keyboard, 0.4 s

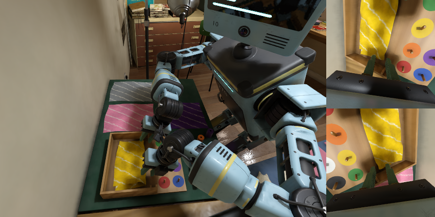R -41 574 384, -43 90 -3, -90 -43 -9, 28. L -22 572 240, -43 90 -4, 90 44 9, 28. Base. Camera 643, 4 70 71, 100 -6 0

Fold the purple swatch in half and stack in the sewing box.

R> d8 r35 w1 i1 l10 z8 L> d8 r35 i1 l10 z8
